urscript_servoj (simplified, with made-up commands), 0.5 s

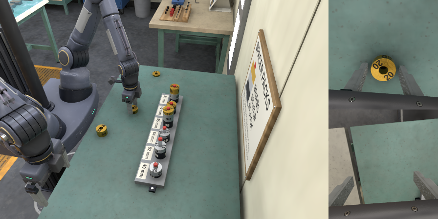R joints 16 -4 -12 103 -19 73 -24, 312 -431 1062, 0 0 -100, 0 100 0, 110. L joints -20 33 -2 121 -31 37 42, 363 104 876, 0 0 -100, 8 100 0, 56. Torso joints 510. Base. Camera 670 -739 1666, -13 73 -67, 98 19 1
right: servoj([0.2876, -0.0683, -0.2033, 1.7891, -0.3370, 1.2661, -0.4132])
right: rq_move(0)
left: servoj([-0.3570, 0.5746, -0.0283, 2.1175, -0.5481, 0.6416, 0.7295])
left: rq_move(124)
set_torso([0.510])
set_base([0.000, 0.000, 0.0000])

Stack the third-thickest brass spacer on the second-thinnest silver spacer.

left: servoj([-0.3597, 0.6051, -0.0432, 2.1221, -0.5658, 0.6048, 0.7439])
left: rq_move(197)
